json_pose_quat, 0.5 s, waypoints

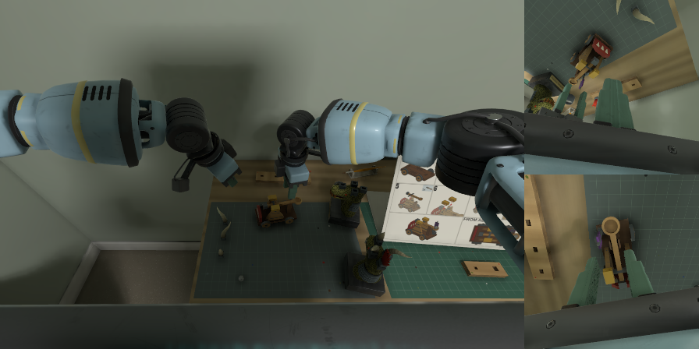R 515 -82 123, 0 -1 -100, -98 -22 0, 32. L 466 72 216, 23 -26 -94, 75 66 0, 0. Base. Camera 88 0 644, 68 0 -73, -1 -100 0
{"right": {"position": [0.515, -0.082, 0.123], "rotation": [0.003, 0.780, -0.626, 0.002], "gripper": 0.032}, "left": {"position": [0.466, 0.072, 0.216], "rotation": [0.159, 0.407, 0.897, -0.070], "gripper": 0.000}, "base": [0.000, 0.000, 0.000]}

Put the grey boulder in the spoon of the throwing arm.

{"right": {"position": [0.405, -0.011, 0.113], "rotation": [-0.002, 0.890, -0.455, 0.001]}, "left": {"position": [0.463, 0.124, 0.264], "rotation": [0.004, 0.414, 0.910, 0.001]}}
